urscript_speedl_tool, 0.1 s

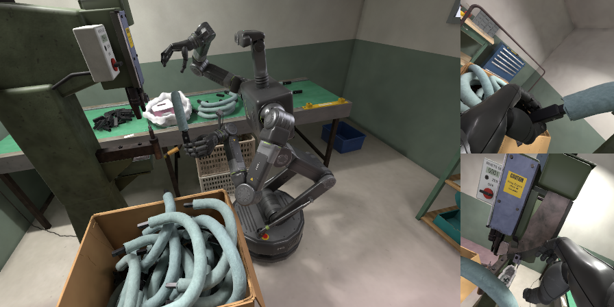R -277 231 1056, -36 85 -39, -87 -45 -18, 64, tips 14 7 125, 21 86 125, 4 86 125, -13 87 122, -27 85 110. L -212 477 759, -97 5 -23, -22 19 96, 15, tips 14 -29 124, 22 -57 125, 5 -61 125, -12 -65 121, -28 -56 110. Base. Camera 1494, -4 57 82, 100 7 0

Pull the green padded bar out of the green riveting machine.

speedl(in_tool([0.113, -0.061, 0.047, 0.06, 0.06, 0.15]), a=5) # right
rq_move(84) # right
set_thumb([0.000, 0.000, 0.000]) # right
set_index([0.000, 0.000, 0.000]) # right
set_middle([0.000, 0.000, 0.000]) # right
set_ring([0.000, 0.000, 0.000]) # right
set_little([0.000, 0.000, 0.000]) # right
speedl(in_tool([-0.005, -0.001, 0.003, 0.00, 0.00, 0.00]), a=5) # left
rq_move(255) # left
set_thumb([0.018, 0.000, 0.000]) # left
set_index([0.000, 0.000, 0.000]) # left
set_middle([0.000, 0.000, 0.000]) # left
set_ring([0.000, 0.000, 0.000]) # left
set_little([0.000, 0.000, 0.000]) # left
set_base([0.000, 0.000, 0.00])
